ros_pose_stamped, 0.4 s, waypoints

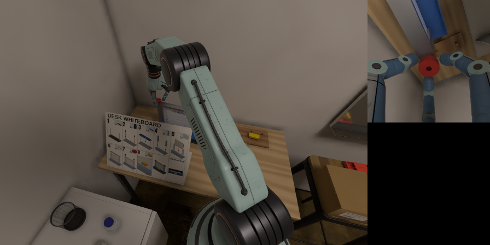R 619 -181 231, 0 0 -100, 39 92 0, 37, tips 0 -26 146, 23 14 147, -23 13 147. Base. Camera 28 158 805, 50 -44 -75, -66 -75 0
pose: {position: {x: 0.6188, y: -0.1809, z: 0.2306}, orientation: {x: 0.201, y: 0.980, z: -0.001, w: 0.000}}
gripper: {position: 0.0372}
thumb: {thumb_x: 0.0000, thumb_y: -0.0263, thumb_z: 0.1463}
index: {index_x: 0.0230, index_y: 0.0137, index_z: 0.1470}
middle: {middle_x: -0.0232, middle_y: 0.0133, middle_z: 0.1465}
base: {forward: 0.0000, left: 0.0000, turn_left: 0.000}

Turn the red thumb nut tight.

pose: {position: {x: 0.6189, y: -0.1810, z: 0.2305}, orientation: {x: -0.242, y: 0.970, z: 0.000, w: 0.000}}
thumb: {thumb_x: 0.0000, thumb_y: -0.0256, thumb_z: 0.1462}
index: {index_x: 0.0224, index_y: 0.0133, index_z: 0.1469}
middle: {middle_x: -0.0235, middle_y: 0.0135, middle_z: 0.1464}
base: {forward: 0.0000, left: 0.0001, turn_left: 0.000}
